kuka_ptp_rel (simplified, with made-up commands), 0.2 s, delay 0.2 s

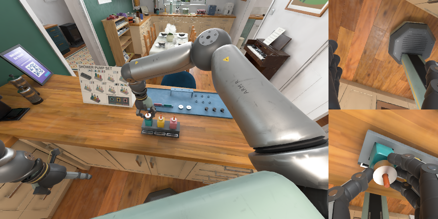R joints 109 -1 -122 78 -67 24 -110, 564 -6 1064, -1 -8 -100, 13 -99 8, 30, tips 0 -23 145, 23 15 145, 0 25 147, -23 16 145. L joints 125 85 -134 143 -82 -6 -123, 299 362 1038, 0 0 -100, 0 -100 0, 126, tips 0 76 145, 23 -74 147, 0 -74 147, -23 -74 147. Torso joints 864. Base. Camera 131 -14 1589, 65 -15 -75, -22 -98 0

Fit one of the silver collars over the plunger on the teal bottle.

R: PTP_REL {A1 -0.40, A2 0.70, A3 0.23, A4 -0.88, A5 0.24, A6 1.45, A7 22.48}
R: GRIP(15.1)
L: PTP_REL {A1 0.08, A2 0.07, A3 0.04, A4 0.07, A5 -0.11, A6 0.06, A7 0.02}
